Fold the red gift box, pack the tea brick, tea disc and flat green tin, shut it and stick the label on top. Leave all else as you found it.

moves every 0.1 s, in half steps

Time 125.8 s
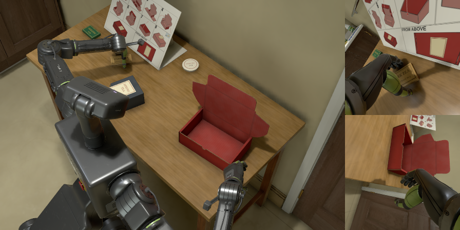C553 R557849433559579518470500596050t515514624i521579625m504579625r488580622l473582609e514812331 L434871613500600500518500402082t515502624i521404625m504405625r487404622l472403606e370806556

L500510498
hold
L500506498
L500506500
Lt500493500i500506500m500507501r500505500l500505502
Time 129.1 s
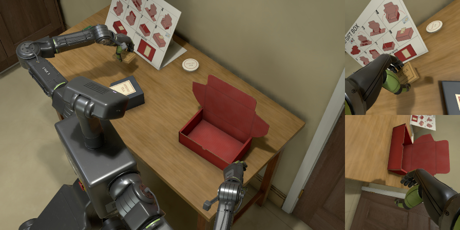C553 R556849433559579518470500596050t515514624i521579625m504579625r488580622l473582609e514812331 L440848595500600500439501421053t515486624i521419625m504418626r487423621l473423609e355798546

L523474441498536500500
L527472438498536500500
L532474433500538500500
L535476428500538500500e505510505
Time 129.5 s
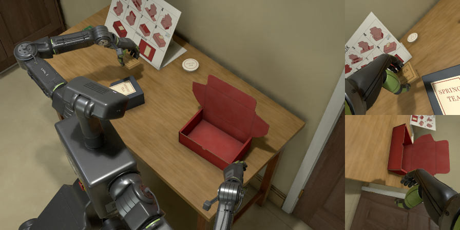C553 R556849433559579518470500596050t515514624i521579625m504579625r488580622l473582609e514812331 L445843583500600501421500439053t515486624i521419625m504418626r487423621l473423609e354797544

L538476425498536500500
L542476423498536500500
L543478420500536500500
L547478417500536498500
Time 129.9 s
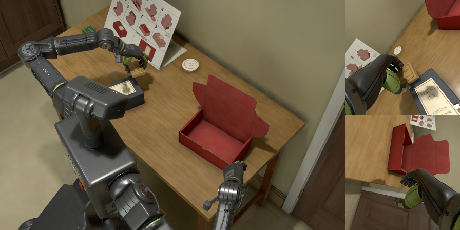C553 R556849433559579518470500596050t515514624i521579625m504579625r488580622l473582609e514812331 L455838564500600501406500466053t515486624i521419625m504418626r487423621l473423609e357799547

L552480414498536499500
L556482413498536500500
L558484413500536500500
L560488414500534500500
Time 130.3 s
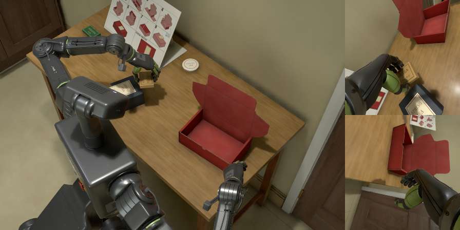C553 R557849433559579518471500596050t515514624i521579625m504579625r488580622l473582609e514812331 L467835545500600501400500493053t515486624i521419625m504418626r487423621l473423609e369803556

L563490416498532500500
L566492415498532500500
L569494418500532498500e610518532
L572498422500530498500e616510520
